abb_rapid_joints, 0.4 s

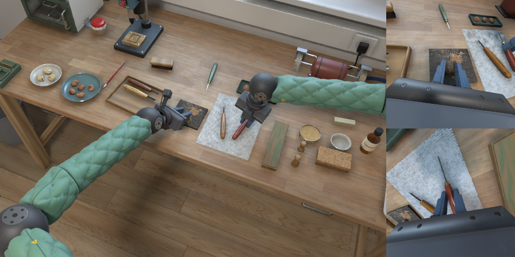R joints 81 49 -94 99 -101 73 -69, 822 -259 21, 12 7 -99, -85 -50 -14, 16. L joints 81 28 -101 82 102 -19 159, 940 -69 25, 37 -73 -57, -89 -45 0, 23. Torso joints 585. Camera 168 241 1075, 54 -24 -81, -38 -92 2
T_ROB_R: MoveAbsJ [81.0,49.3,-93.7,99.1,-101.1,72.7,-69.0], vmax, fine, tool0;
T_ROB_R: g_MoveTo 16.2;
T_ROB_L: MoveAbsJ [80.9,27.7,-101.4,82.2,101.5,-19.0,158.8], vmax, fine, tool0;
T_ROB_L: g_MoveTo 23.4;
Set_torso [585.1];

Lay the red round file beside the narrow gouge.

T_ROB_R: MoveAbsJ [80.9,49.2,-93.7,99.0,-101.1,72.6,-69.1], vmax, fine, tool0;
T_ROB_R: g_MoveTo 31.2;
T_ROB_L: MoveAbsJ [80.9,27.6,-101.5,82.1,101.5,-19.0,158.8], vmax, fine, tool0;
T_ROB_L: g_MoveTo 21.2;
